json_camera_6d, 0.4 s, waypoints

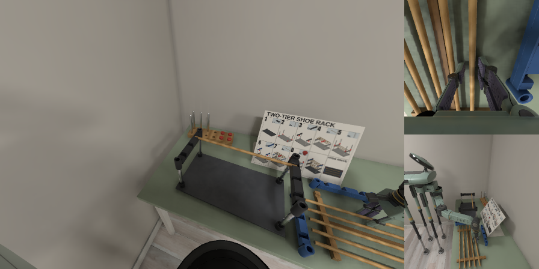R 662 332 534, 0 77 64, 34 -60 72, 27. Base. Camera 624, 0 -77 -64
{"arm": {"position": [0.662, 0.332, 0.534], "rotation": [-0.940, -0.218, 0.264, 0.342, -0.599, 0.724], "gripper": 0.027}, "base": [0.000, 0.000, 0.000]}

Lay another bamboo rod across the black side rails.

{"arm": {"position": [0.662, 0.332, 0.535], "rotation": [-0.939, -0.218, 0.264, 0.343, -0.599, 0.723], "gripper": 0.000}, "base": [0.000, 0.000, 0.000]}
